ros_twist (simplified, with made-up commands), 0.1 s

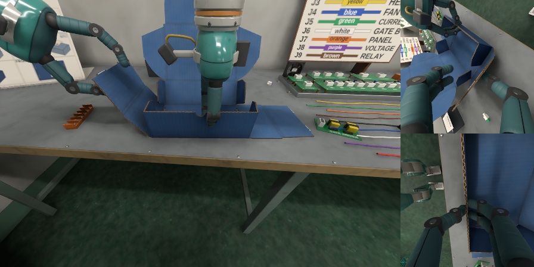R 418 -22 862, 3 0 -100, 100 -1 3, 0, tips 0 -7 144, 12 7 146, -12 7 146. L 462 171 932, 23 -71 -66, -35 57 -74, 51, tips 0 35 146, 12 -33 146, -12 -34 146. Base. Head 0 42. Camera 191 0 1023, 74 0 -67, 0 -100 0

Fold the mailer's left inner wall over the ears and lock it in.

right_twist: {linear: {x: 0.000, y: 0.000, z: 0.000}, angular: {x: 0.00, y: 0.00, z: 0.00}}
right_gripper: {position: 0.000}
right_thumb: {thumb_x: 0.000, thumb_y: 0.000, thumb_z: 0.000}
right_index: {index_x: 0.000, index_y: 0.000, index_z: 0.000}
right_middle: {middle_x: 0.000, middle_y: 0.000, middle_z: 0.000}
left_twist: {linear: {x: -0.007, y: -0.135, z: 0.053}, angular: {x: -0.02, y: -0.05, z: -0.12}}
left_gripper: {position: 0.050}
left_thumb: {thumb_x: 0.000, thumb_y: 0.000, thumb_z: 0.000}
left_index: {index_x: 0.000, index_y: 0.000, index_z: 0.000}
left_middle: {middle_x: 0.000, middle_y: 0.000, middle_z: 0.000}
cmd_vel: {linear: {x: 0.000, y: 0.000}, angular: {z: 0.00}}
head: {pan: 0.00, tilt: 0.00}
